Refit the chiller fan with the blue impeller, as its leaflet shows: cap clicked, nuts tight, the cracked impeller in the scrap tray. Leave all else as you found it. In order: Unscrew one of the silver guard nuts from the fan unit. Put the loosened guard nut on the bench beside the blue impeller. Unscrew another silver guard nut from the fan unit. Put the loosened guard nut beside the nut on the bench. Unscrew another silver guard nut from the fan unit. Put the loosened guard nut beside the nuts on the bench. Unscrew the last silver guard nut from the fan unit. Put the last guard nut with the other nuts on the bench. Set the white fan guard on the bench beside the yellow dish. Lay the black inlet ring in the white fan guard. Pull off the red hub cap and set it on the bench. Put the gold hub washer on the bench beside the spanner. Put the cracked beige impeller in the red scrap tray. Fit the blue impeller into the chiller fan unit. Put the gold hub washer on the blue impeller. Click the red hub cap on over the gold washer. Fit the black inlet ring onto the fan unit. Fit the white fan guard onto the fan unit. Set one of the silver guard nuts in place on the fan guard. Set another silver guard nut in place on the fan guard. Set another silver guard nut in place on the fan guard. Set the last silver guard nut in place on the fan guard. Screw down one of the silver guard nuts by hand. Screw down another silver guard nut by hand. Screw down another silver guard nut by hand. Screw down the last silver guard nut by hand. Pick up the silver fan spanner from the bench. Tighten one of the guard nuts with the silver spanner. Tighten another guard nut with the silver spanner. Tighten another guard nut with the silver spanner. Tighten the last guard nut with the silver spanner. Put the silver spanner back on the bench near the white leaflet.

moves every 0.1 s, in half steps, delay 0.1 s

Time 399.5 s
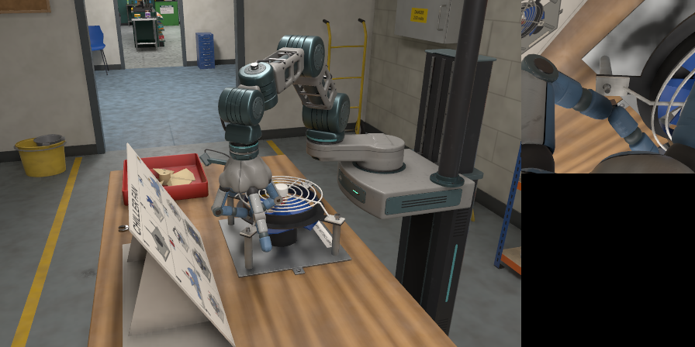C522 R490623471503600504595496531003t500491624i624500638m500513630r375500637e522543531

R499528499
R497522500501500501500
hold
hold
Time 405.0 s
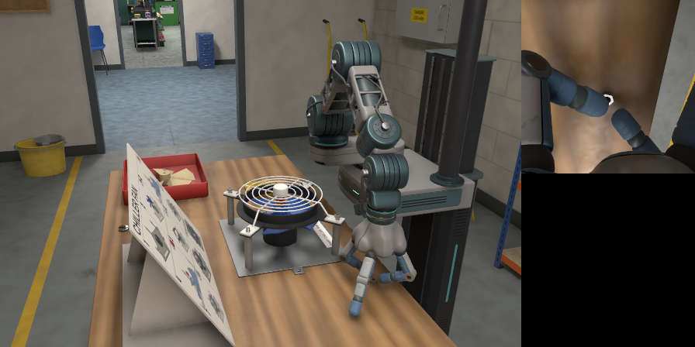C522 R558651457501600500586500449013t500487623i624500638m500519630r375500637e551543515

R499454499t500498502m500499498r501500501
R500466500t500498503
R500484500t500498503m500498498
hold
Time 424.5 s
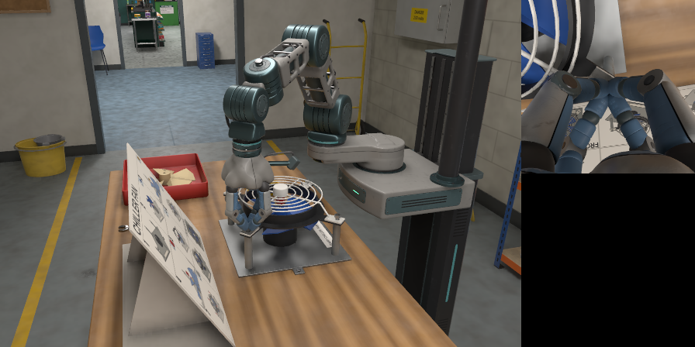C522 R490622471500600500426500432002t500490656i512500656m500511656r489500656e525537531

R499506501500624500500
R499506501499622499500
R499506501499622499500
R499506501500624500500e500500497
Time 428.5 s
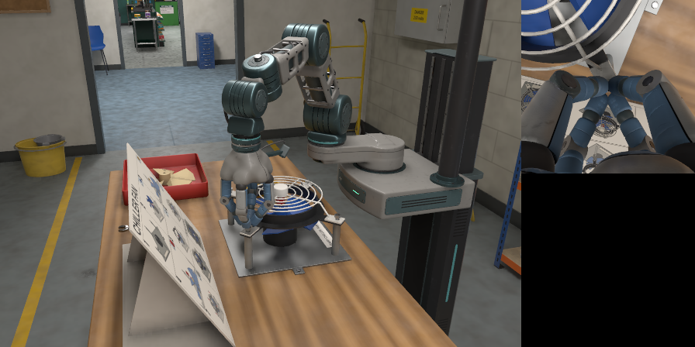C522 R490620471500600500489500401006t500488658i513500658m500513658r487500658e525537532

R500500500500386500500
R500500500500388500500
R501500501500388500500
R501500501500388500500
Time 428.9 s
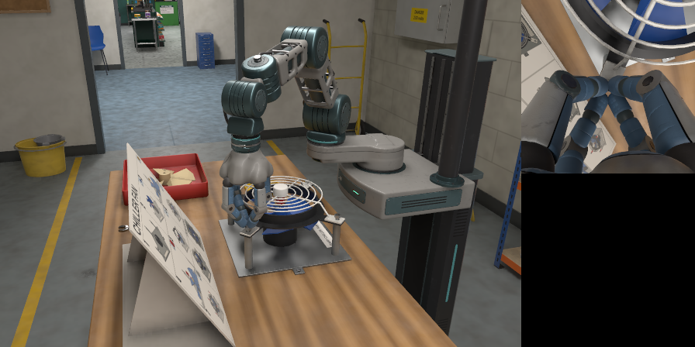C522 R490620471501600500573500432006t500488658i513500658m500513658r487500658e524538533

R500500500499386501500
R500500500499386501500
R500498500500388500500
R500498500500388500500e496510504
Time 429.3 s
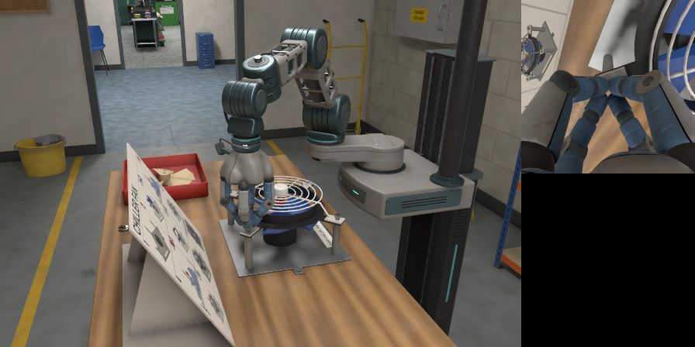C522 R490620471500600500600500499006t500488658i513500658m500513658r487500658e524538533

R500500500500388500500
R499504501500400500500
R500512500500442500500
R500518500500496500500
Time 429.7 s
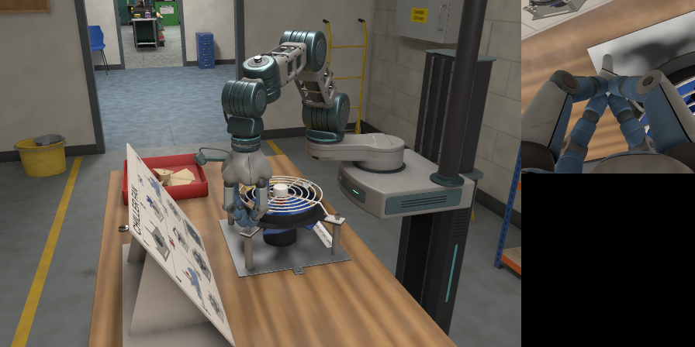C522 R490620471500600500571500571006t500488658i513500658m500513658r487500658e523540533

R500512500499558501500
R500504500499602501500
R500504500500620500500m500499499r501500499
R500504500500622500500
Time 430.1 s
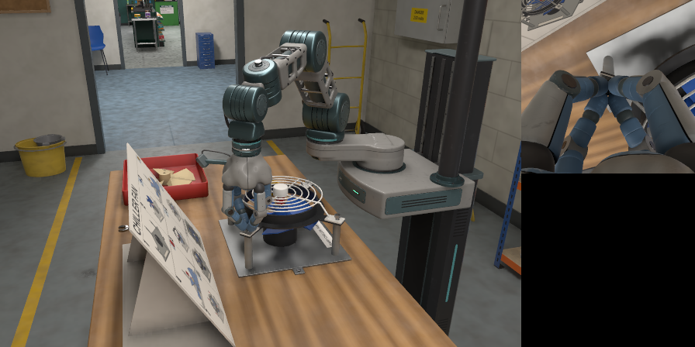C522 R490622471500600500593500536006t500488658i513500658m500513658r487500658e524540533

R499502501500624500500
R499502501501624499500t500501499r502500499e499502499
R500502500501624499500i498500499
R500502500500622500500
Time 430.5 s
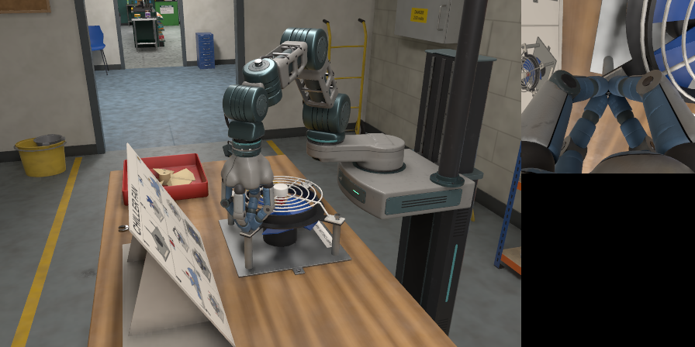C522 R490622471500600500586500449006t500488658i513500658m500513658r487500658e524539533

R500502500500622500500m500498499
R500502500500622500500
R500502500500622500500i498500499r503500499
R499502501500622500500
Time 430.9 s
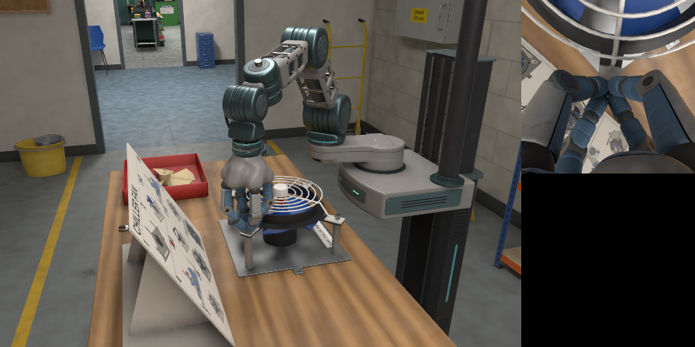C522 R490622471500600500513500401006t500488657i513500658m500513658r487500658e525537532

R499502501500622500500t500501500
R500502500500622500500i498500499e499500499
R500502500500622500500r501500499
R499504501499622499500i497500499m500498499
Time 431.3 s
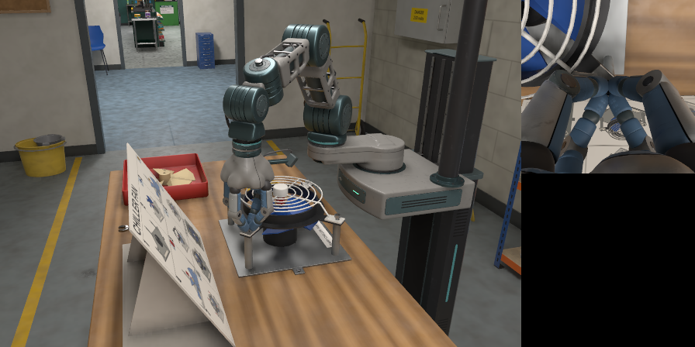C522 R490622471499600500430500428006t500488658i513500658m500512657r488500658e525537531

R500504500499620499500r501500500
R500502500500620500500r501500500
R499502501500622500500
R499502501500622500500i497500498
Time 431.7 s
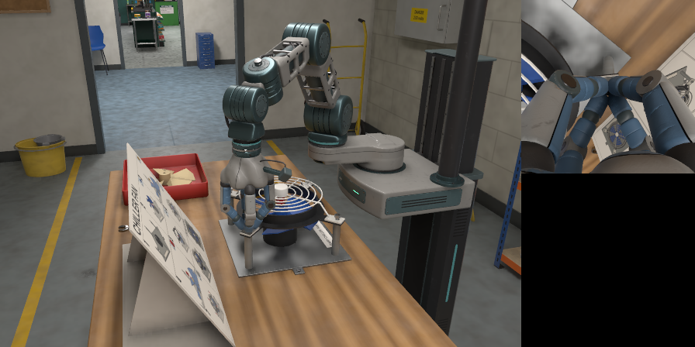C522 R490622471500600500400500509005t500488658i513500658m500512657r487500658e525535530

R499504501500622500500
R500504500500622500500r502500499
R500502500500622500500m500499500
R499502501500622500500e500500500
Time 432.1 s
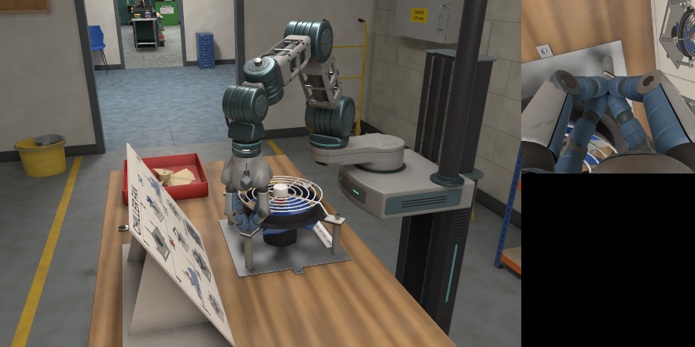C522 R490622471500600500436500577005t500488658i512500657m500512657r487500658e526534529

R499502501500622500500i497500499
R499502501500608500500
R500504500500562500500r503500499
R500504500500520500500i499500500
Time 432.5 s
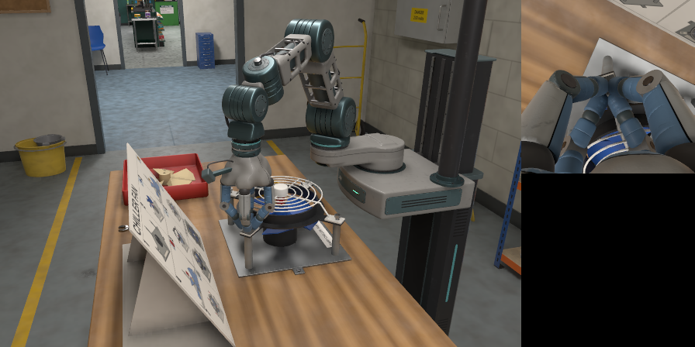C522 R490622471500600500523500597006t500488658i512500657m500512658r487500658e527533529

Rm500499500
hold
hold
R499496501500466500500m500499499
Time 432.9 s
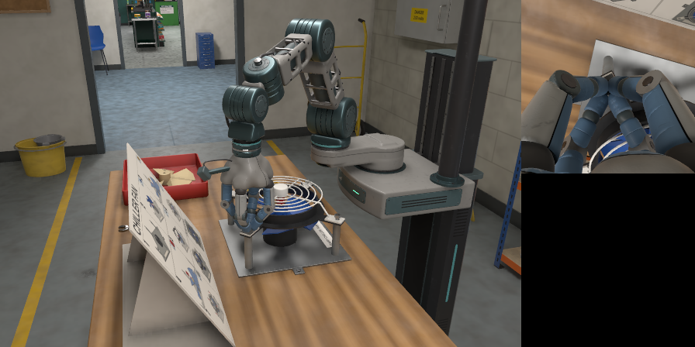C522 R490622471500600500526500597006t500488658i512500658m500513658r488500658e527533529

R500486500500420500500
R500484500500394500500
R500490500500388500500i499500500r501500500
R499498499500386500500r500500499
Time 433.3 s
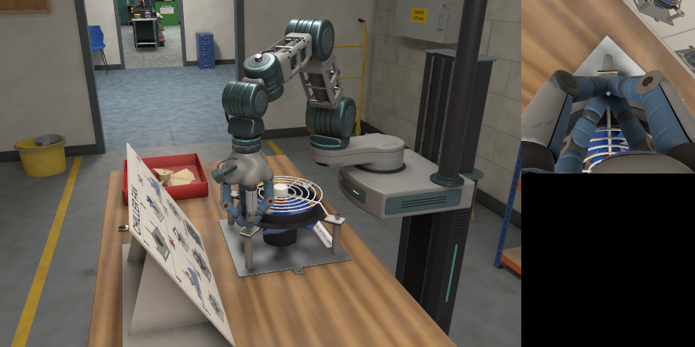C522 R490620471500600500459500591006t500488658i512500658m500513658r488500658e527533530

R500500500500386500500
R501500501500388500500m500499500
R500500500500388500500i500500499r501500500
R500500500500386500500r501500500
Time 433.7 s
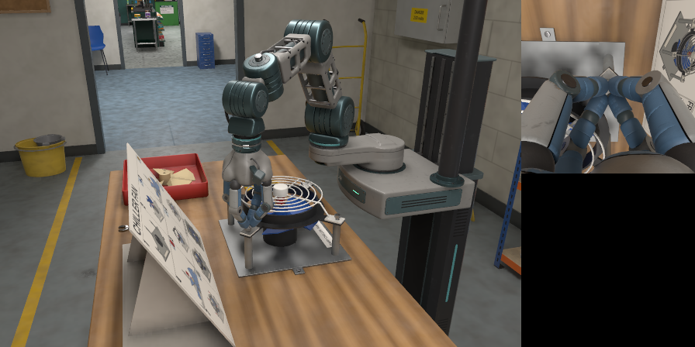C522 R490620471500600500405500531006t500488658i513500658m500513658r487500657e526534531

R499500501500386500500
R500500500500388500500i499500500e494510506
R500500500500388500500
R500500500500388500500
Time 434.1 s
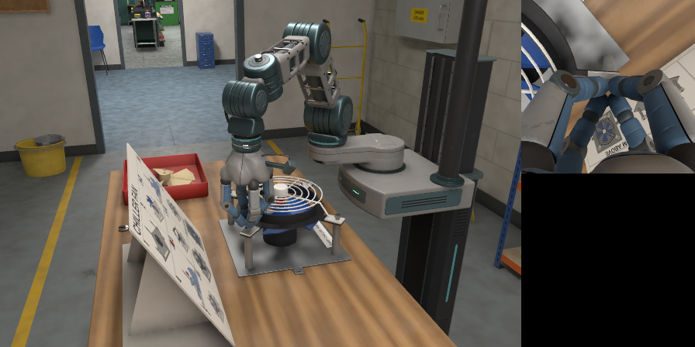C522 R490620471500600500413500450006t500488658i513500658m500513658r487500658e525536532

R500500500500388500500
R500500500500386500500
R499500501500386500500
R500500500500388500500
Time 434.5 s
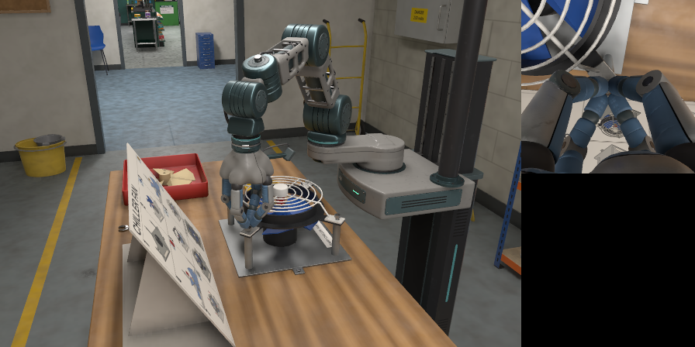C522 R490620471500600500479500402006t500488658i513500658m500513658r487500658e525537532

R500500500500388500500
R500500500501388501500
R500500500501386501500
R501500499500386500500e496510504
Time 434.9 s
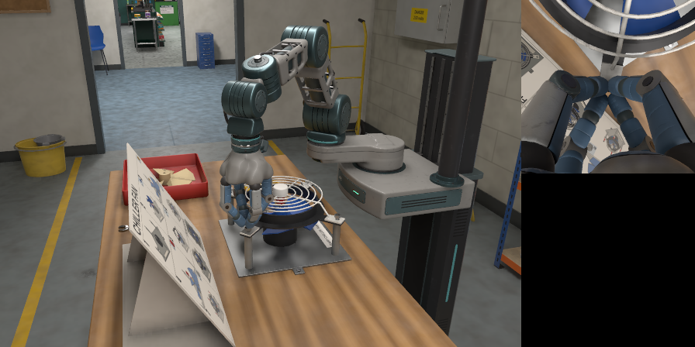C522 R490620471500600500558500419006t500488658i513500658m500513658r487500658e524538532

R500500500500388500500
R500500503500388500500
R501500499500388500500
R501500499500386500500
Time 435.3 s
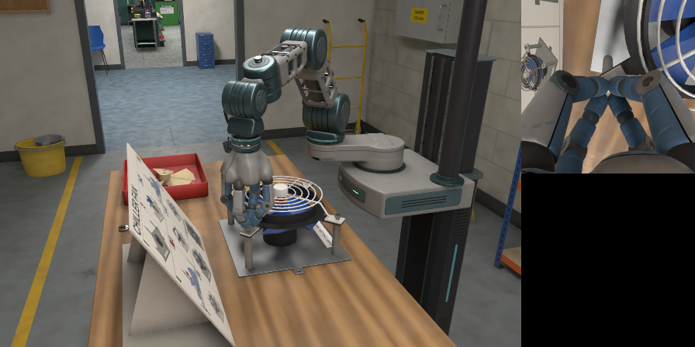C522 R490620471500600500599500488006t500488658i513500658m500513658r487500658e524539533

R499500501500386500500
R499500501500388500500
R500500500500390500500
R500506500500420500500
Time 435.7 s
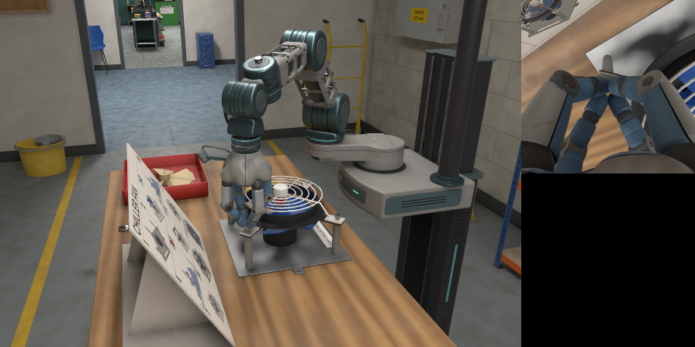C522 R490620471500600501576500565006t500488658i513500658m500513658r487500658e524540533

R500516500
R500516500499528501500e497508503
R500508500500584500500
R501504501499614499500
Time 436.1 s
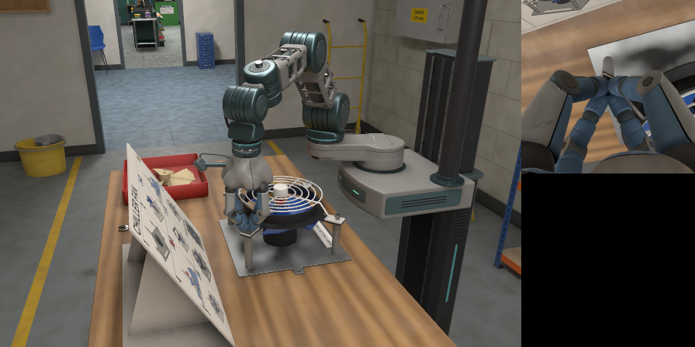C522 R490622471500600500583500555006t500488658i513500658m500513658r487500658e523541533

R500504500500622500500
R499502501500624500500
R500504500500624500500m500499499
R500504500500624500500r502500500
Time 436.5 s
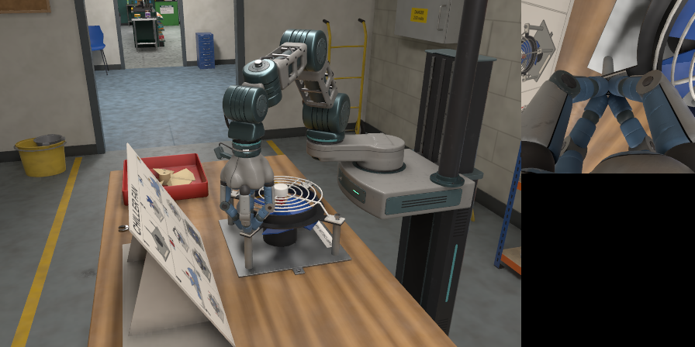C522 R490622471500600500595500470006t500488658i513500658m500513658r487500658e524539533

R500502500501624499500i498500499
R500502500501624499500m500498499r502500499e499502499
R499504501500624500500
R500504503500624500500
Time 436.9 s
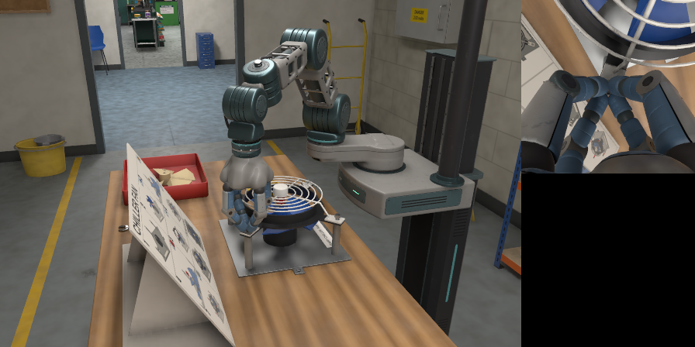C522 R490622471500600500535500406006t500488658i513500658m500513657r488500658e524539532

R500504500500624500500
R500502500500624500500
R500502500500622500500i498500498
R500504500499622499500m500498499
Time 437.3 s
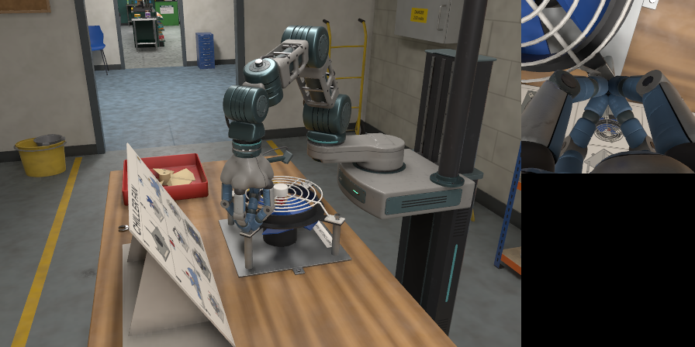C522 R490622471499600500459500409006t500488658i513500658m500513657r487500658e524537532

R499504501499624499500
R500502500500624500500i497500499m500497499
R500502500501624499500
R500502500500624500500r501500500e499500499
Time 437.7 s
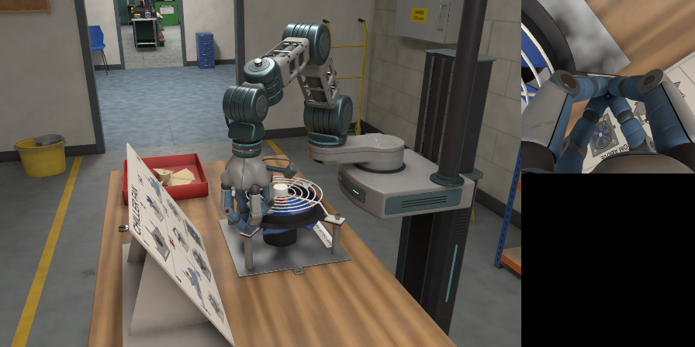C522 R490622471500600500403500475005t500488658i512500657m500512657r487500658e525536531

R499502501500624500500
R499502501500624500500t500501499
R500504500500624500500m500499500
R500504500500622500500
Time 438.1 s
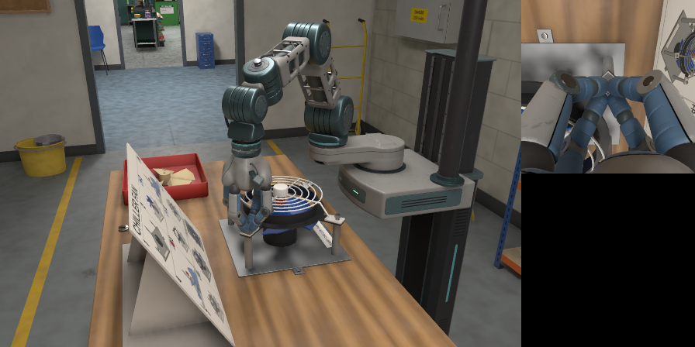C522 R490622471500600500428500569005t500488657i512500657m500512657r487500658e525535530

R500502500500622500500i497500500m500499500
R500504500500624500500r502500499
R500504500500622500500m500499500
R501504501500588500500i498500499
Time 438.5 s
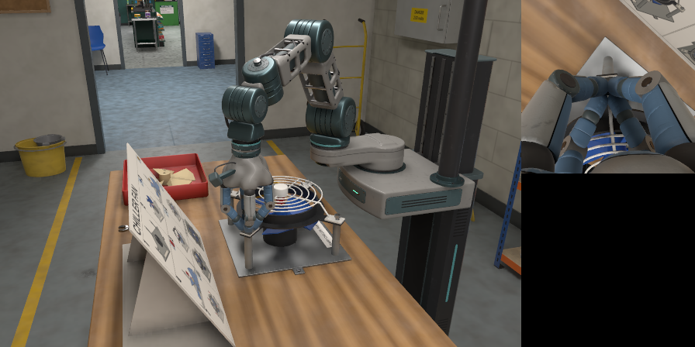C522 R490622471500600500508500600006t500488657i512500658m500513658r487500658e527533529

R500504500500540500500m500499499
Rr502500499
Rt500502500
Rm500498499
R501500501500488500500r502500499
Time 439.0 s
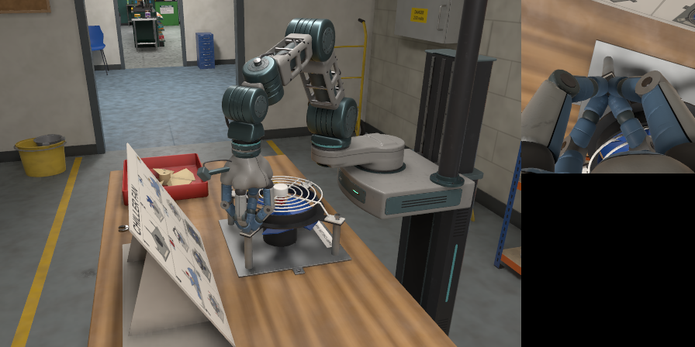C522 R490622471500600500525500597006t500488657i512500658m500513658r487500658e527533529

R500490503500446500500r503500499
R499484501500406500500m500497499r502500499e493506510
R500488500500390500500t500500499i499500500m500499500r501500500
R501496501500388500500t500500499i500500499
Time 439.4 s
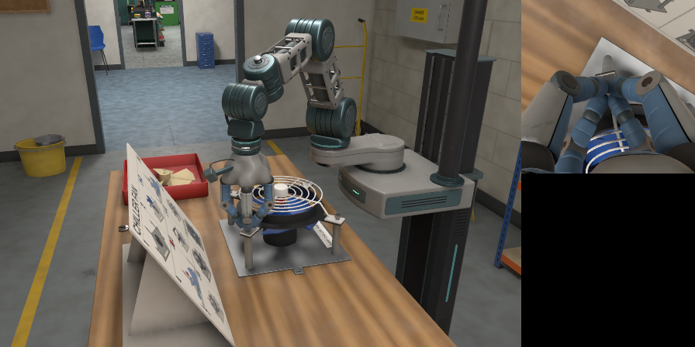C522 R490620471500600500479500598005t500488658i512500658m500513658r488500658e526534530

R500500500500388500500i500500499
R500500500500386500500r500500499
R499500501500386500500
R500500500500388500500
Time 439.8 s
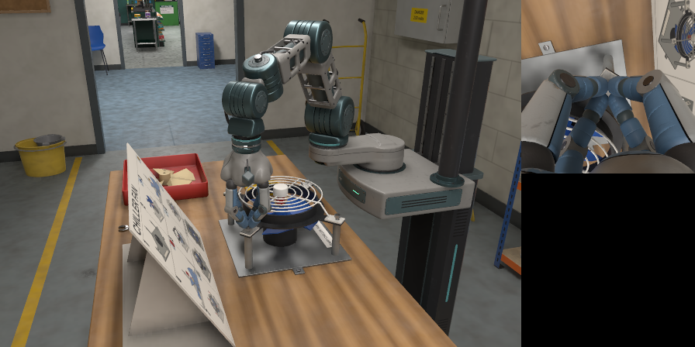C522 R490620471500600500413500550006t500488657i512500657m500513658r487500658e526535531

R500500500500388500500r501500500
R500500500500388500500
R500500500500386500500
R500500500500386500500e494510506
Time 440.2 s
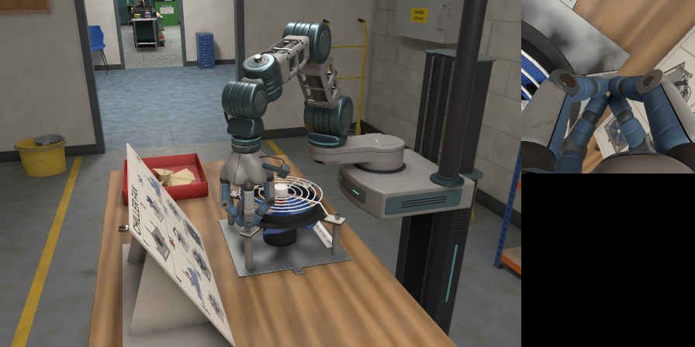C522 R490620471500600500402500480006t500488657i513500657m500513658r487500658e525535531

R500500500500388500500
R500500500500388500500
R501500499500388500500
R500500500500388500500
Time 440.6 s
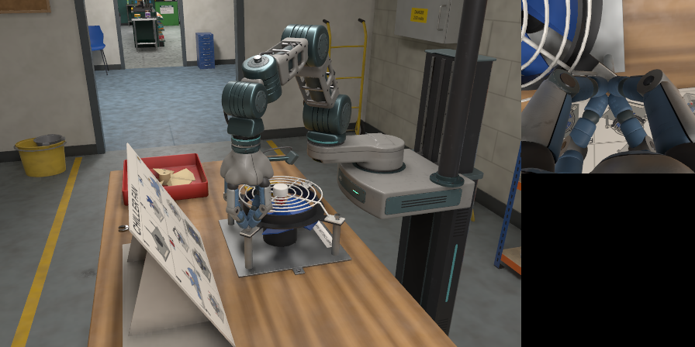C522 R490620471500600500449500414006t500488657i513500657m500513658r487500658e524537532

R499500501500388500500i499500500
R500500500500386500500
R501500499500386500500
R500500500500388500500
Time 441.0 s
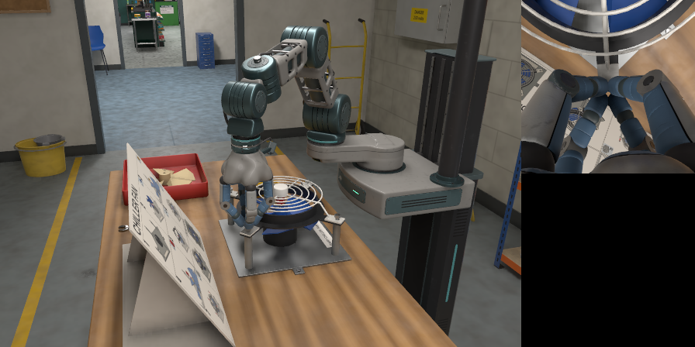C522 R490620471500600500540500408006t500488657i512500657m500513658r487500658e524538532

R499500501500388500500
R500500500499386501500e497510506
R501500501499386501500
R500500503500388500500
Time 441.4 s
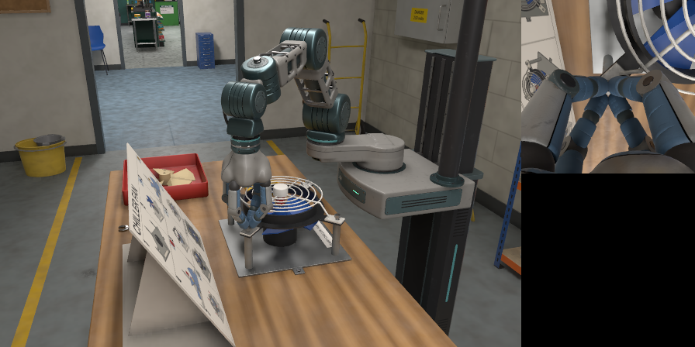C522 R490620471500600500595500468006t500488657i512500658m500513658r487500658e524539533

R500500500500388500500
R500500497500388500500
R500498500500388500500
R500502500500400500500
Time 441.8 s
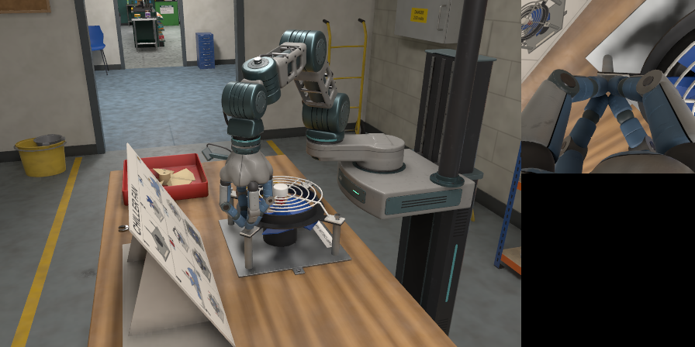C522 R490620471500600500588500548006t500488657i512500658m500513658r487500658e523540533

R500512500499442501500
R500518500499496501500
R500512503500558500500
R500504500500602500500
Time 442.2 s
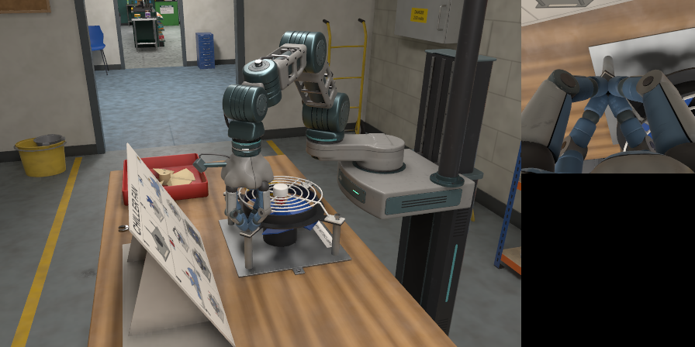C522 R490622471500600500572500570006t500488657i512500658m500513658r487500658e523540533

R500504500500620500500e500502500
R500504500500624500500t500501500m500499499
R499502501500624500500
R500504500500624500500
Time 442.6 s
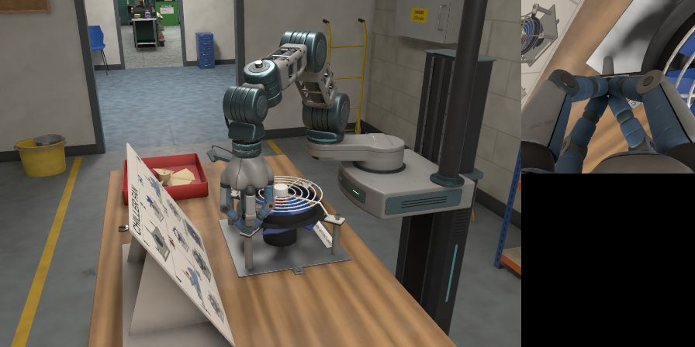C522 R490622471500600500600500491006t500488657i512500658m500513658r487500658e524540533

R500504500500624500500t500501500m500498499r502500499
R499502501501624499500
R500502500501622499500
R500504500500622500500t500501500m500497499
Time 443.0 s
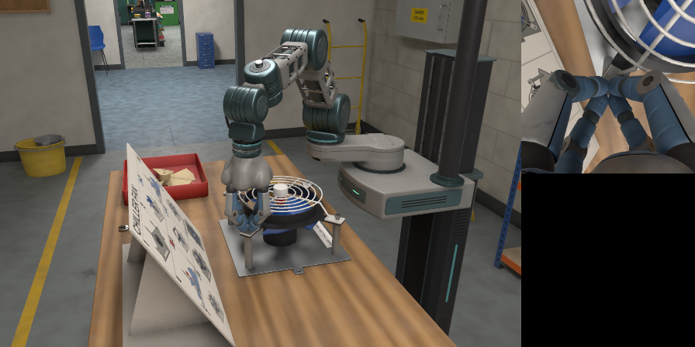C522 R490622471500600500564500423006t500488658i513500658m500513658r487500658e524539532

R501504501500624500500
R500502500500624500500e499500501
R500504500500624500500r502500499
R499504501499624499500i498500500m500497499
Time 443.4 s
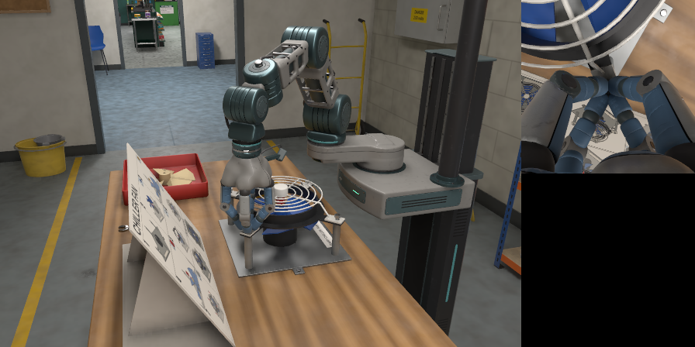C522 R490622471500600500480500402006t500488658i513500658m500513658r487500658e524538532

R500504500499624499500
R500504500500622500500
R499504501500622500500i498500499
R500504500500624500500
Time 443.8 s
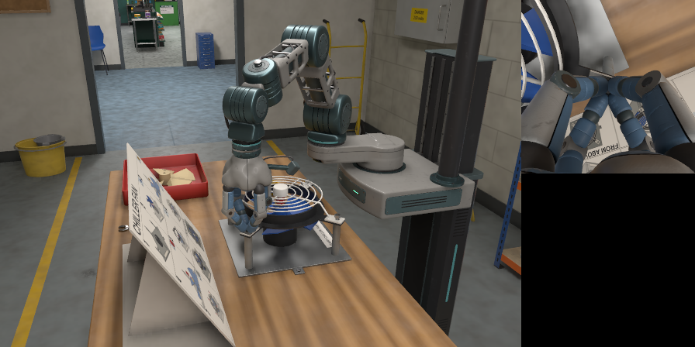C522 R490623471500600500407500464006t500488658i512500658m500513658r488500658e525536531

R499504501500624500500m500497498
R499504501500624500500t500502499
R500504500500624500500m500497498e499500499
R500504500500624500500
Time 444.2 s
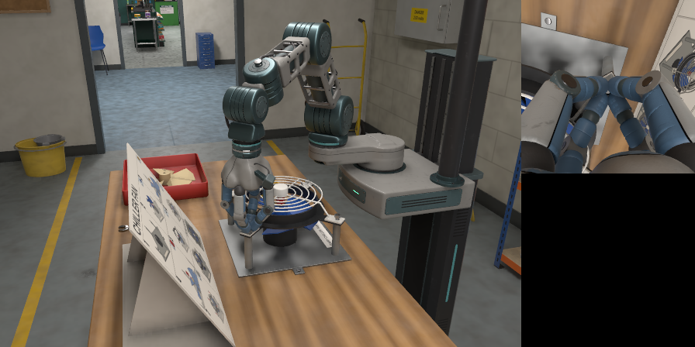C522 R490623471500600500414500551005t500488658i512500658m500512657r488500658e525535530

R499504501500624500500i498500499
R500504500500624500500r502500499
R500502500500622500500m500497499
R500502503500608500500
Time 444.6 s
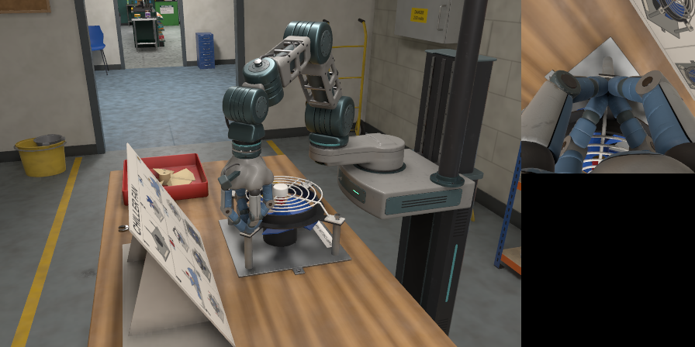C522 R490623471500600500487500599005t500488658i512500658m500512657r488500658e526534529

R499504501500564500500i498500498
hold
R500504500500504500500
Rt500502499i499500500r503500499
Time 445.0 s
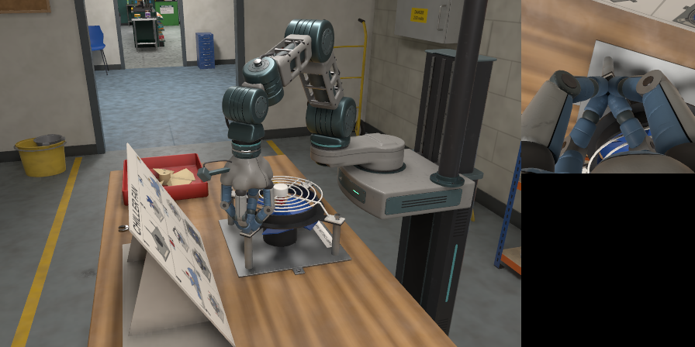C522 R490623471500600500525500597005t500488658i512500657m500512657r488500658e526534529

hold
R499496501500468500500
R499486501500422500500i499500500m500496499
R500484500500394500500t500501499m500498500r501500500
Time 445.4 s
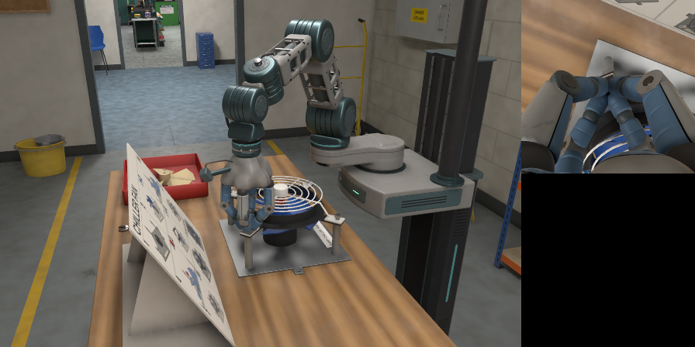C522 R490621471500600500499500600004t500488657i513500658m500512657r488500658e526534530

R501492501500388500500t500500499m500499500
R500498500500388500500t500499500m500501500r500500499
R500500500500388500500t500500501r500500499
R500500500500386500500t500501500e493510507
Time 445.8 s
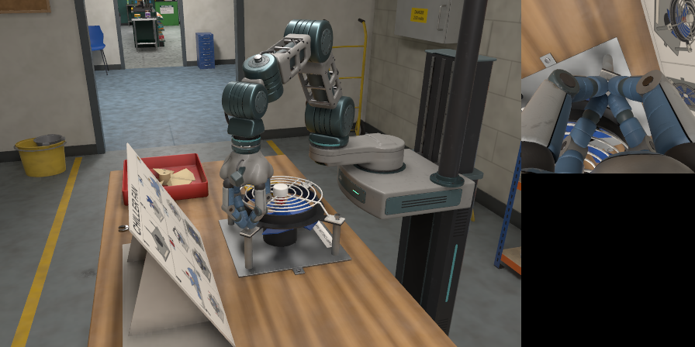C522 R490620471500600500426500567007t500487658i513500658m500513658r487500658e526534531

R500500500500386500500t500501500m500499500r501500500
R499500501500388500500
R500500500500388500500
R500500500500388500500
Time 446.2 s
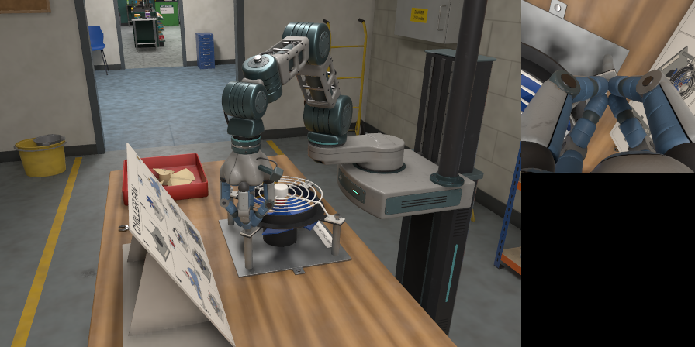C522 R490620471500600500401500490006t500488658i513500658m500513658r487500658e525536532

R500500500500388500500
R500500500500386500500
R500500500500386500500
R500500500500388500500
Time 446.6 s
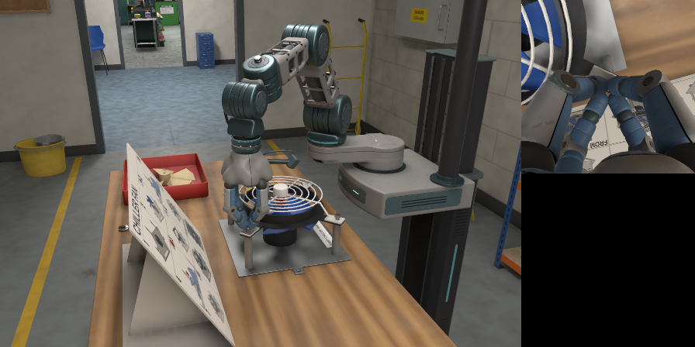C522 R490620471500600500433500426006t500488658i513500658m500513658r487500658e525536532

R500500500500388500500
R500500500501388501500e497510503
R501500501501386501500
R501500501500386500500
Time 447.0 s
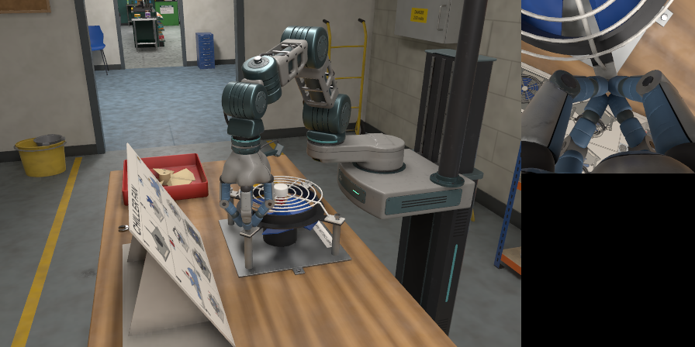C522 R490620471500600500520500402006t500488658i513500658m500513658r487500658e524538533

R500500500500388500500
R499500499500388500500
R500498500500388500500
R501500501500388500500
